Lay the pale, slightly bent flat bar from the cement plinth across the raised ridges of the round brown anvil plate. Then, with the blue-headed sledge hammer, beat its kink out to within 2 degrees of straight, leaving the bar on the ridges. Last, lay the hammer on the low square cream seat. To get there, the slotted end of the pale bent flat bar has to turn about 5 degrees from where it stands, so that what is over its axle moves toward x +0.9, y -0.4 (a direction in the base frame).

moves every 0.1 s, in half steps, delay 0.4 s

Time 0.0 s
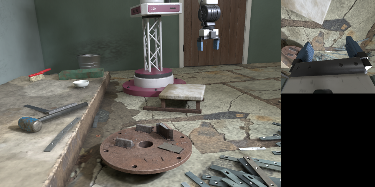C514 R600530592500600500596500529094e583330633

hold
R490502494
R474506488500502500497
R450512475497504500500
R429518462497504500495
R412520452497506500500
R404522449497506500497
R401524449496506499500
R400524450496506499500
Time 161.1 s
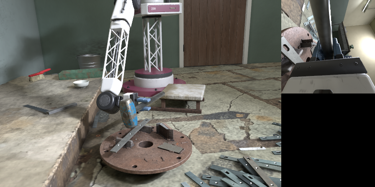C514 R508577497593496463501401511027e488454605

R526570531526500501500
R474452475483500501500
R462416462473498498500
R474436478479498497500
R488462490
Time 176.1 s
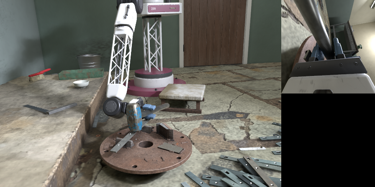C514 R514590503593504464503400498033e491459607

hold
hold
hold
R497482495488500505500
R481434476469500505500
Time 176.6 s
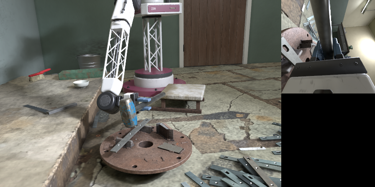C514 R508577497593496465501401513027e489454606

R472406465460500503500
R506496500495500506500
R556632557546500508500
R576688587564502505500
R523570528524502503500
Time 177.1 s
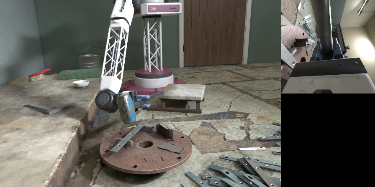C514 R507573496593493465499401517027e488452605

R474452472482500500500
R462416459474500496500
R476442479488500492500
R491462492494500495500
R497478495
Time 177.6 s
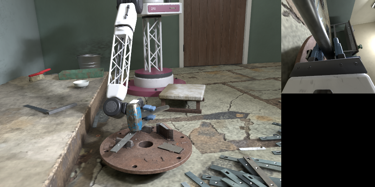C514 R513588502593503464504400502029e491459607

R500488497
hold
R498492499486500507500
R489456488468500509500
R474402475447500509500
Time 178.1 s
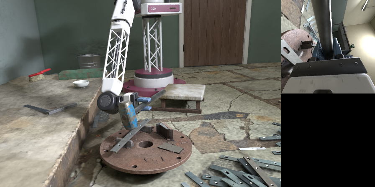C514 R508577497593495464498400507028e489454605

R489444488467500508500
R529568528516498509500
R567676569556500509500
R555650559551502505500
R505524504506502505500
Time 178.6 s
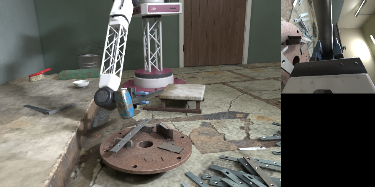C514 R505566494593490465500404527028e488450605

R470440471479500500500
R465414464474498496500
R482440484481498497500
R492466493486500501500
hold
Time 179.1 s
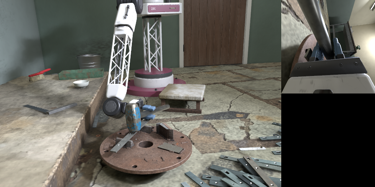C514 R512587501593503464505400506026e491459607

hold
hold
R489484498488500505500
R473478498486500504500
R453468496485500502500
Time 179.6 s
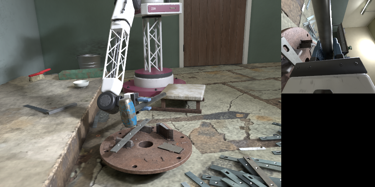C514 R509577498593496464501401514028e489454606

R439462494483500504500
R424452493479500503500
R414448492477500502500
R422450493480500501500
R434458493482500503500
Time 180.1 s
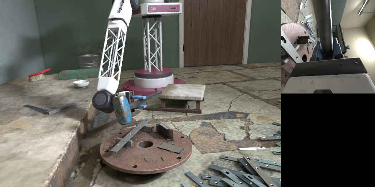C514 R502573497593493465500402518028e486453606

R454468495483500504500
R470478498486500504500
R484486500
R496490499
hold
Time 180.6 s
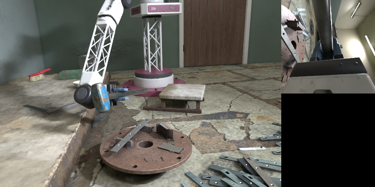C514 R482563496593488466498404529028e475452609

hold
R501494498
hold
R501494498491500508500
R501494498
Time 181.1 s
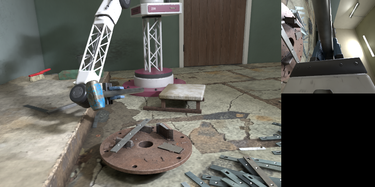C514 R479561496593487466497405531028e473452609

hold
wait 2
R488498508495502506500
R474500517499502510500
R458504530505504512500
R445506539508506515500
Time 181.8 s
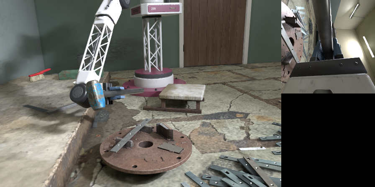C514 R479562496593487467498405531028e473452609

R427512550512508516500
R418514558515508519500
R414514563519508521500
R413514560517508523500
R410516557517506523500
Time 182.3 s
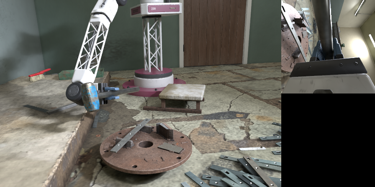C514 R471564502593494463503403522027e467446611

R404516549516506522500
R397516533512506523500
R396520519509504526500
R391522506506502527500
R391522498506502527500
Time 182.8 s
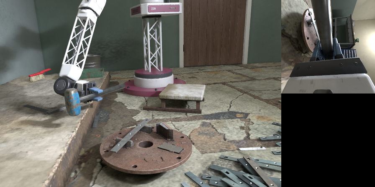C514 R450570518589515458516401498027e452435617

R389522496507502525500
R393520495507500525500
R398520496507500525500
R411530486512506523500
R439520494517506523500
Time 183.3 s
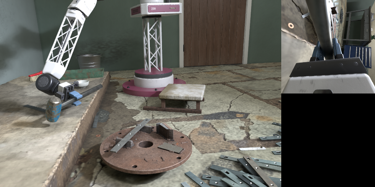C514 R422577522583537458531407481027e440438624

R469518499525506527500
R492518501531506532500
R504524501535504533500
R507524498539504534500
R508524499539504534500
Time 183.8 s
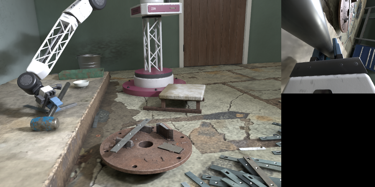C514 R399583520574557464549418471027e434449629

R511534499536504534500
R506518502534504535500
R504522501532504533500
R498502499529504533500
R503504500526502534500
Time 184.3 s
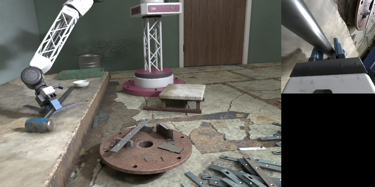C514 R398588519554580474568440457032e438439623

R501500498522500532500
R503506500516498527500
R501502498512498523500
R500500497510498522500
R501498496506496521500
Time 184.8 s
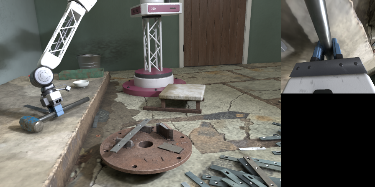C514 R399593519527596492579473445026e445434616

R500496497503498518500
R501494496502498513500
R500494497501498508500
hold
hold
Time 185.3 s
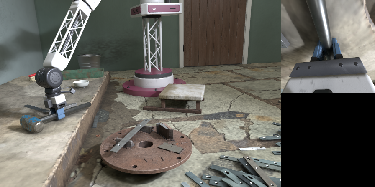C514 R399595519507600501582495444025e451433612

R500496497500498503505
R500498497500498503508
hold
R501512498
R502498501
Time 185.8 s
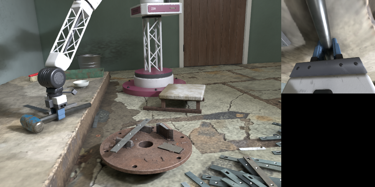C514 R399595519502600502583499444025e452432612

R503512503500500500514
hold
R502510504
hold
R502502501500500500503
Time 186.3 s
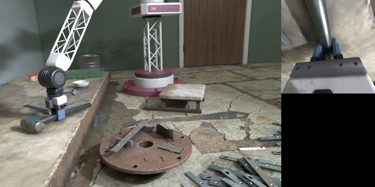C514 R399596518501600502583501444032e452433612

R502500501
R500498500
R495498493
R492498485
R486498480
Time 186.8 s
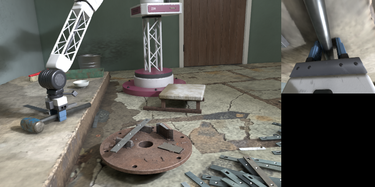C514 R399597519501600502583500444042e453434612

R483500477
R484496476
R490500484
hold
R498500499
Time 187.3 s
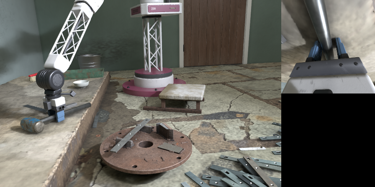C514 R397597515501600502583500444042e453437612

hold
hold
hold
hold
R498502499499500502500
